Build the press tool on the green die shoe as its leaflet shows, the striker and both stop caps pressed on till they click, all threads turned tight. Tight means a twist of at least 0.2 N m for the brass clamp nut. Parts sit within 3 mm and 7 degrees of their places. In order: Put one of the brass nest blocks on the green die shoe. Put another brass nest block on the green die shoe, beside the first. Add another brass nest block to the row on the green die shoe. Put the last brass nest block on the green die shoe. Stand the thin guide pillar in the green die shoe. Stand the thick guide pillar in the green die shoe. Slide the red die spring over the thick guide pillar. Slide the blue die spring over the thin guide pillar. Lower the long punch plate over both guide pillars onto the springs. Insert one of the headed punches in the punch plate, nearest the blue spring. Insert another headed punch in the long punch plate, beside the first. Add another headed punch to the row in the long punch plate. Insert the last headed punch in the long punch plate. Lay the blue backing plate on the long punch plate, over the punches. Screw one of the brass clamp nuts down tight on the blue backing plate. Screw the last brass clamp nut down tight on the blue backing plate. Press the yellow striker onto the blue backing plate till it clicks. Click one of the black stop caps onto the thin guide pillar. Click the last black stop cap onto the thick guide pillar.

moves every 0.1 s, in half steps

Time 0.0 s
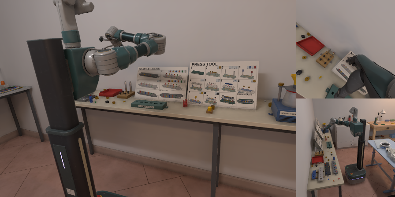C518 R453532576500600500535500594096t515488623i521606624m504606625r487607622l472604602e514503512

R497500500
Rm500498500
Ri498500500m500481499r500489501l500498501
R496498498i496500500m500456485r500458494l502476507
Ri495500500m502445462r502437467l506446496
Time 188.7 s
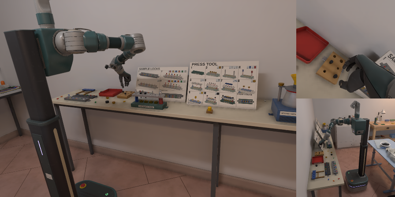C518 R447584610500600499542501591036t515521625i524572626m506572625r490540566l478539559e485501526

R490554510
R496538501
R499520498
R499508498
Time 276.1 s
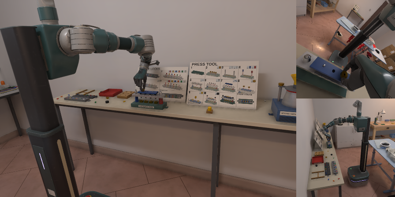C518 R487578556500600500446500416008t512530624i517563625m506544563r490542557l478541552e497504504

R496498498502556499500m500501499r500501499l500501499
R496498498501556502500
R496498498501556502500
R494498499500556500500t512532486i504470486r499501499
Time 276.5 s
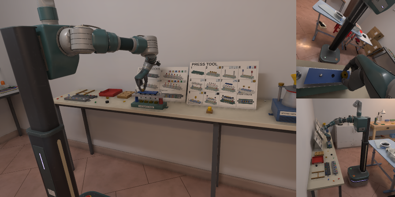C518 R487578556500600500421500439008t509531623i517562625m506545563r490542556l478542551e502505498

R494498499500552500500
R496498498500542500500t515532486
R497498500500492500500
hold
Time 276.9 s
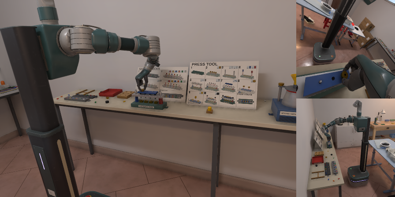C518 R486578556500600499412499452008t510530624i518562625m506545563r489543556l478542551e505506494

Rt516533486
hold
hold
R498498497500522500500t515533485
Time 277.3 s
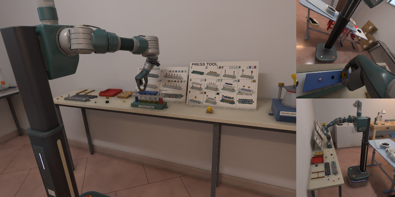C518 R486578556500600499413499451008t511530624i518562625m506545563r489543556l478542551e504506495

R498498497500538500500
R498498497500532500500
hold
Rt517534485
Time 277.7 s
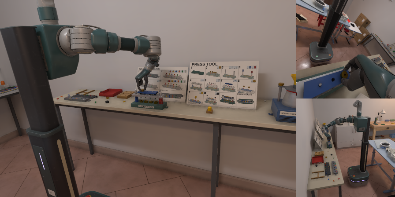C518 R486578556500600499406499467008t511530624i518562625m506545563r489543556l478542551e506506491

hold
hold
R498498497502510499500
R498498497500516500500t518534484
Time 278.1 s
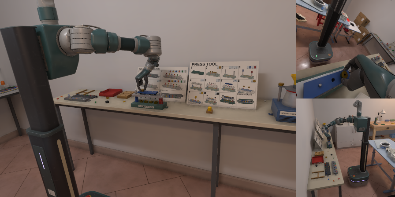C518 R486578556500600499405500468008t511530624i518562625m506545563r489543556l478542551e506506491

R498498497500514500500
hold
hold
Rt513526491i502476490
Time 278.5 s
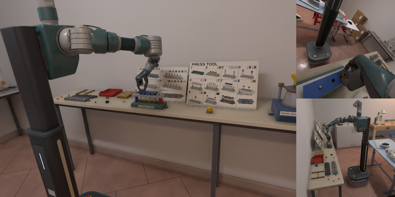C518 R486578556500600499404500473009t511530624i518562625m506545563r489543556l478542551e507506490

Rt506509498i500492498
Rt500499500i499500500
Rt500499500i499501500
Rt501498500i500502500
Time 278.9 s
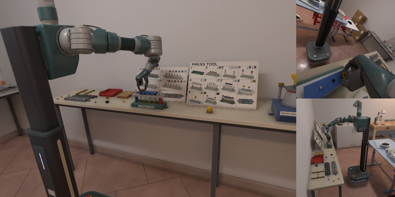C518 R486578556500600499403499474012t510527624i518564626m506545563r489543556l478542551e507506489

R497498500t501499500i500502500
Rt502494500i500506500m500500502r500499501l500499501
Rt503489500i498512500m500499506r500499502l501498504
Rt503491500i498510500r500498506l500499503
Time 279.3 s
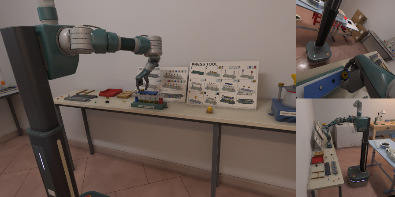C518 R486578556500600499403499474024t513520624i517573626m506544566r490542558l478541553e507506489

Rt503495500i498505500m500500506r500499504l501498505
Rt502499500m500500506r500499507l500500503
Ri499500500l500500503
Rm500500503r500499503l500500502
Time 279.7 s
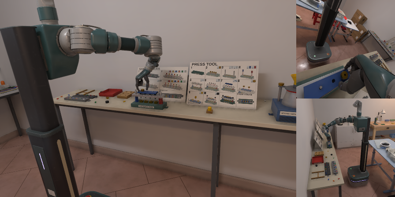C518 R486578556500600499403499474028t515517624i515576626m506544573r490540565l478540558e507506489

Rr500500502
hold
Rl501500501
R496494498
R496478498
R496462501500494500500l500499501
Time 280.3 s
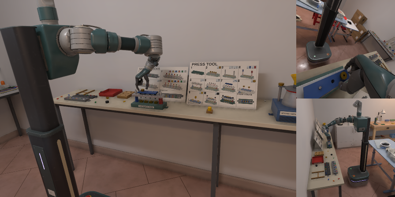C518 R486575556500600499403499474028t515517624i515576626m506544574r490540566l479540559e508505489

R485454509500470500500
R470456521500442500500
R452466533500420500500
R442478540499412498500
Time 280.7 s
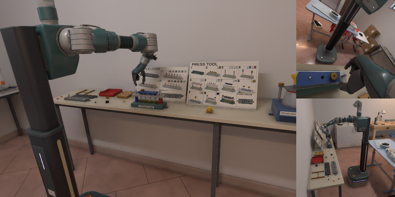C518 R480568561499600500422499437028t515517624i515576626m506544574r490540566l478539560e502502499

R439486542499408498500
R441490541499408498500
R442494540500408500500
R442498540500408500500
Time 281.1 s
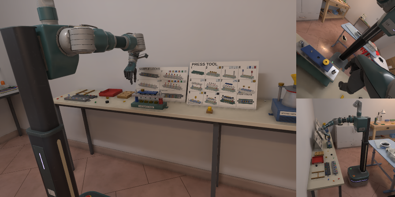C518 R469567569500600500475500403028t515517624i515576626m506544574r490540566l478539560e485500516

R444500539499408498500
R444502539500408497500
R445504537502408499500
R445504537500408500500
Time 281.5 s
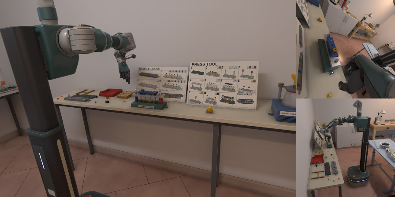C518 R458567577500600500539500408028t515517624i515576626m506544574r490540566l478539560e470498525

R447506536500410500500
R447506536500410500500
R449508535500408500500e478506507
R447510533500408500500e490526503
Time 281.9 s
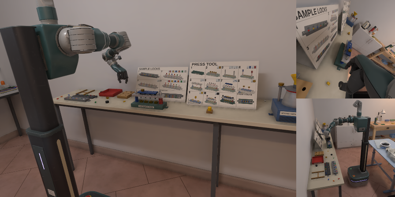C518 R448569585500600500586500449028t515517624i515576626m506544574r490540566l478539560e463496528

R447512533500410500500e496532501
R447512536500410500500e499514498
R448512538502408499500e503496498
R448514538502408499500e506498498
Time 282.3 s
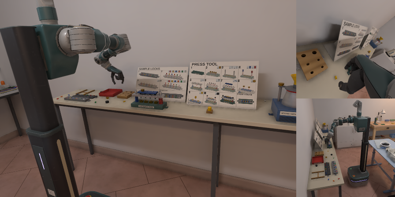C518 R438571592501600500599499511028t515517624i515576626m506544574r490540566l478539560e463499528

R449516535500408500500e510502497
R449518535498408501500
R448520538501408502500
R448524538501410502500
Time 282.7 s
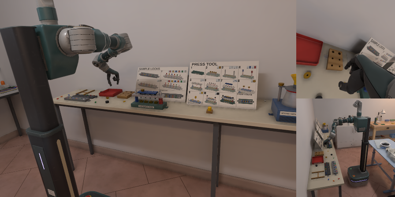C518 R429575599501600500578499562028t515517624i515576626m506544574r490540566l478539560e465499528

R445528537501410502500
R444530539498410501500
R444536539498410501500
R445542540501410502500
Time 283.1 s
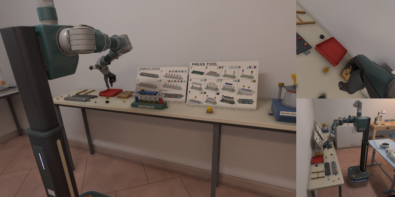C518 R416582608501600499519501598028t515517624i515576626m506544574r490540566l478539560e465501527

R450548537501418502500e480548500
R456552532501430502500e474572495
R467556523500454503500e467584493
R478560514500478503500e463584488
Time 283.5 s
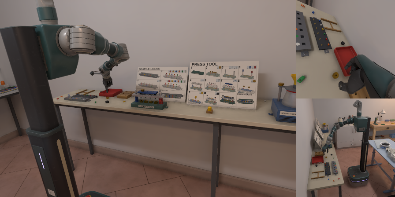C518 R408592614501600500476501597028t515517624i515576626m506544574r490540566l478539560e459513527

R489550506501494502500e470566488
R497536500e481544489
R502518499
hold
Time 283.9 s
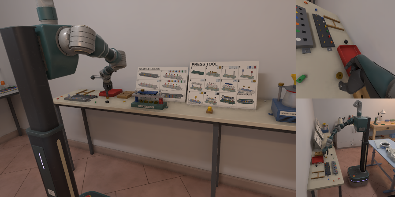C518 R408599615500600500475500597028t515517624i515576626m506544574r490540566l478539560e455522525

R499500498
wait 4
R500498497
hold
hold
hold
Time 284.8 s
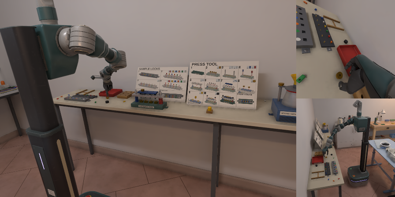C518 R408599615500600500475500597028t515517624i515576626m506544574r490540566l478539560e455522525

R498506497500504500500t500505500i500495500
R496514498500510500500e486518495
R495522496500512500500i500494500e481528495
R495526496500512500500t500504500i500494500e479528493
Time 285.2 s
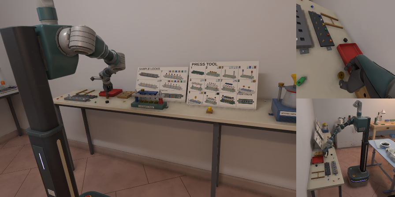C518 R407602615500600500481500598020t515522624i515570626m506544574r490540566l478539560e454525524

R496524495i500494500
R498518497t500503500i500494499
Rt500503500i500494500
R499502498t500504500i500495500
